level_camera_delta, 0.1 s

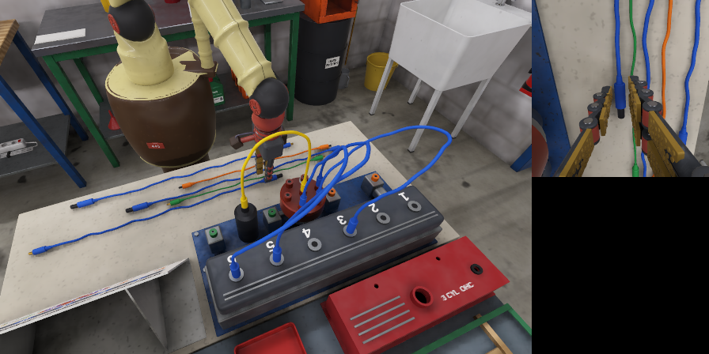R -13 610 540, -5 99 13, -35 -14 92, 22. Base. Camera 659, -2 76 65, 100 2 0

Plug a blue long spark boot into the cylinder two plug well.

R499517501500500500500 B500500500
